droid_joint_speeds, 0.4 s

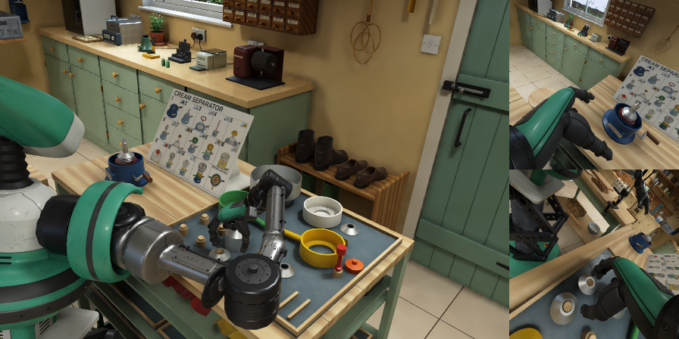R joints 104 115 -89 121 127 -82 -73, 303 -387 70, 0 1 -100, 21 98 1, 61, tips 15 9 124, 23 85 125, 6 85 125, -10 40 66, -22 39 60. L joints 47 76 -26 113 84 -42 67, 577 242 171, 25 -78 -57, -95 -30 1, 96, tips 15 12 123, 23 -106 124, 6 -106 125, -10 -40 66, -21 -39 60. Torso joints 193. Base. Camera -562 -569 738, 88 13 -45, 17 -98 5

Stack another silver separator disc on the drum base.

[0.04, 0.18, -0.09, -0.12, -0.02, -0.22, -0.37, 0.36, 0.000, 0.000, 0.000, 0.000, 0.000, 0.000, 0.000, 0.000, 0.000, 0.000, 0.000, 0.000, 0.000, 0.000, 0.000, 0.00, 0.00, 0.00, 0.00, 0.00, 0.00, 0.00, 0.00, 0.000, 0.000, 0.000, 0.000, 0.000, 0.000, 0.000, 0.000, 0.000, 0.000, 0.000, 0.000, 0.000, 0.000, 0.000, -0.001, 0.000, 0.000, 0.000]
